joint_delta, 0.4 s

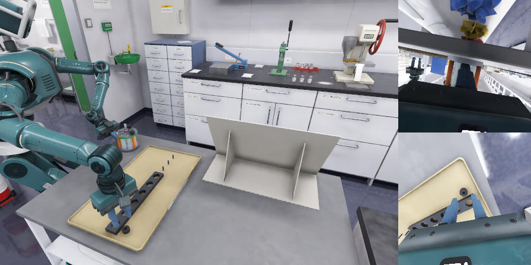R joints 82 83 -99 50 -80 77 -153, 337 -712 70, -1 0 -100, -87 -49 0, 31. L joints 82 -4 -133 103 -19 -54 -59, 376 -175 25, 53 -75 -39, 82 57 1, 0. Torso joints 379. Base. Camera 387 -1202 592, 33 81 -49, 92 -38 -2

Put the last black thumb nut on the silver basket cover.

R479490495488517481484500 L498495494491516514498501 B500500500
